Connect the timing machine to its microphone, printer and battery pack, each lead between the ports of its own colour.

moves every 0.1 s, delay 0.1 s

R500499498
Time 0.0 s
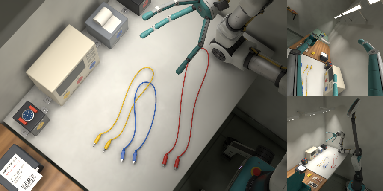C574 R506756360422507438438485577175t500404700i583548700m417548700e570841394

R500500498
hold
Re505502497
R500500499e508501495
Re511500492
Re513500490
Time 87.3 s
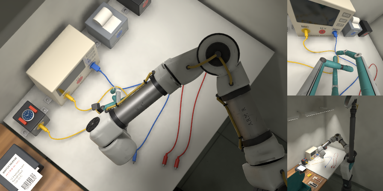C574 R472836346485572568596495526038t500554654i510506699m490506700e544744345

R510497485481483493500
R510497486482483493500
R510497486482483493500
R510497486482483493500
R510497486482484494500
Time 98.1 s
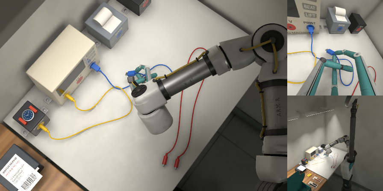C574 R493842370481568571598504521032t500554654i508500697m493501697e580756356

R499502529519518508500e464510498
R499503529518518508500
R499503529518518508500
R498503529518518508500
R497503528517517507500
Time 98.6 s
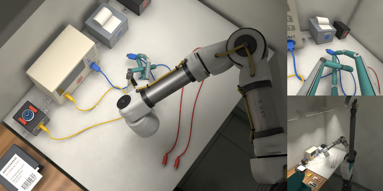C574 R493842383495547588599513499032t500554654i508500697m493501697e566760355

R495504526516516507500
R491506523514514506500e462515490
R488509520512512505500e458511487
R485510517510509504500
R485509513508507503500
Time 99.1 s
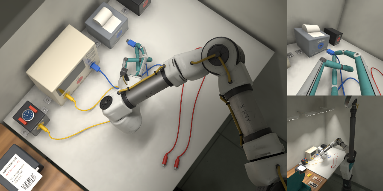C574 R491844394510529595596523483032t500554654i508500697m493501697e551767352

R489506508
hold
hold
hold
hold
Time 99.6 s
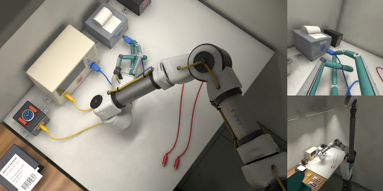C574 R488846397514524596594526479032t500554654i508500697m493501697e543770349

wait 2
R497498501500501501500
R494498503
R492498504500502501500
R492499503
R493498503
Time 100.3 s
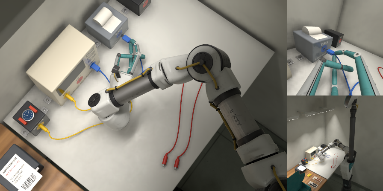C574 R486846398515524596594526478032t500554654i508500697m493501697e542770348

R494498502
R495498502
R496498502
R496499502
R496498502
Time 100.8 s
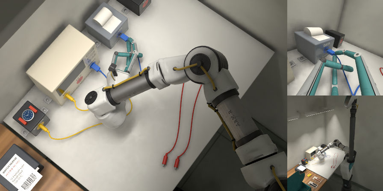C574 R484846399516524596594527477033t500554654i508501697m493502697e540771348

hold
R497498501
hold
hold
hold
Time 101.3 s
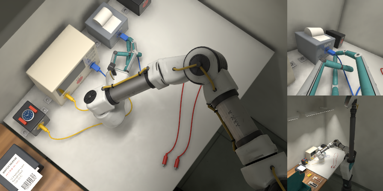C574 R483846400516524596594526477034t500554654i508504697m494504697e540771347

R497498501499498497500
R495498501498497493500
R494497502497496490500
R493497502497495489500
R494497501498496492500
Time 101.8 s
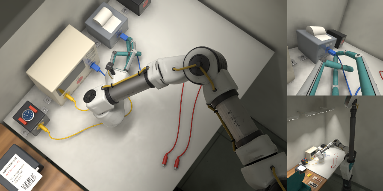C574 R483846400516525595596519479035t500554654i508506698m494506697e539770347

R495498501
hold
hold
hold
R495498502
R493498502
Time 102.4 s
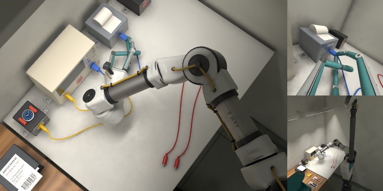C574 R482846400515526595597513481037t500554654i508507698m493507697e539769347

R491498503m513490495
R491498503
R492498504
hold
hold
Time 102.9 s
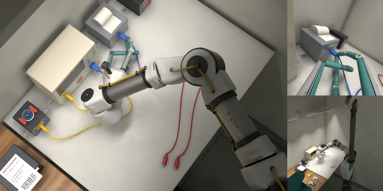C574 R481846401515526595597513481040t500554654i508510698m493511698e538770346

hold
R493499503
R491498503
R489498504
R488498504
hold
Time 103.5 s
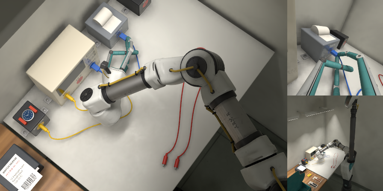C574 R480846401516526595597513480042t500554654i508512698m493513698e537770346

R491498504
hold
hold
R491497505
R489497506
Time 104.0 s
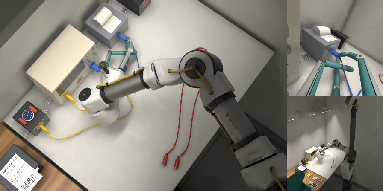C574 R479846401516526595597513480045t500554654i508515698m493515699e536770345

R487496506
R487496506
R489497506
hold
hold
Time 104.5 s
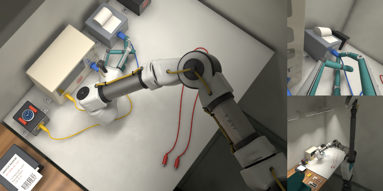C574 R478846401516526595597513480048t500554654i508517698m493518699e535771345

hold
R496498503
R500498501
R504499500
R508499499
R510499498
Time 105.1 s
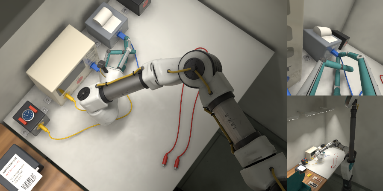C574 R478846401516526595597513480044t500554654i509514699m494515699e536770345

R510499497
R510499496
R510499495i487496495m513492494
R508499496i487499496m513496495
R506499496i488502497m513499496
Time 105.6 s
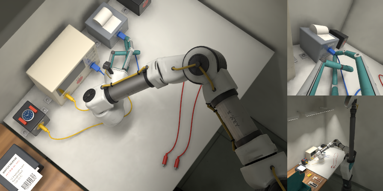C574 R482846401514526596597514482032t500554654i507502697m493502698e539769347

Ri489504498m511502497
Rm511503497
Ri489502496
hold
Ri509505500m491505500
